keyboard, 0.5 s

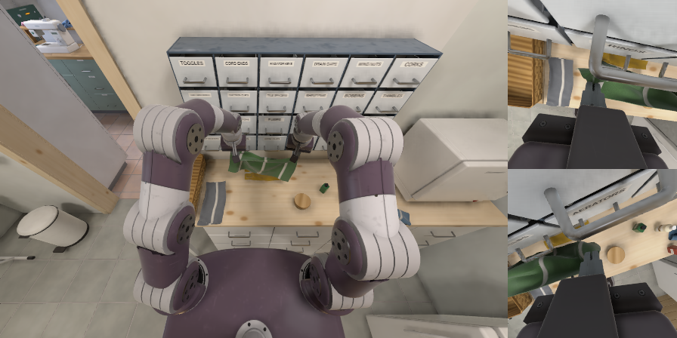R 186 543 511, 7 96 28, 98 -1 -22, 2. L -75 545 512, 0 96 27, 100 0 0, 3. Base. Head 0 52. Camera 830, 0 78 62, 100 -1 0

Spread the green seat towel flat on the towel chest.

R> d2 L> d2 x1 B 0 -1 0.0
